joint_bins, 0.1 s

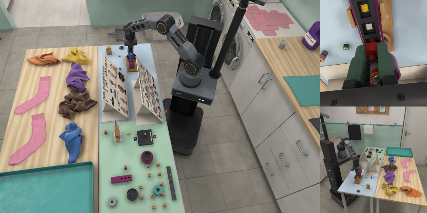R joints 107 47 78 0 54 -133, -99 -528 156, 0 -1 -100, -44 90 -1, 15. Torso joints 558. Base. Camera 1161 17 1347, -55 -11 -83, -29 95 7

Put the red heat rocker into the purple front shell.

128 129 128 128 128 126 22 128 128 128 128
